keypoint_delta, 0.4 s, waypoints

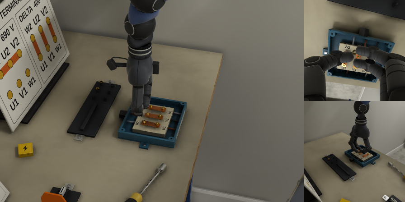R -18 859 1100, 0 100 0, 10 0 99, 1, tips 0 -13 158, 15 12 161, -15 9 159. Base. Camera 1718, 1 60 80, 100 -2 0

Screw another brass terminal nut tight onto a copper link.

R523509484511500505491500492t500503498i500495497m500500500 B500500500
